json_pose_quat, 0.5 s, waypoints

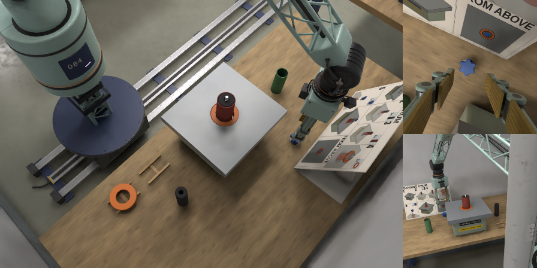R 904 346 125, -2 -1 -100, 32 -95 0, 62. Camera 995 -232 1113, -29 30 -91, 72 69 0
{"arm": {"position": [0.904, 0.346, 0.125], "rotation": [0.002, 0.987, 0.161, -0.010], "gripper": 0.062}}

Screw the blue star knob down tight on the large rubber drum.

{"arm": {"position": [0.905, 0.354, 0.042], "rotation": [-0.001, 0.987, 0.161, 0.001]}}
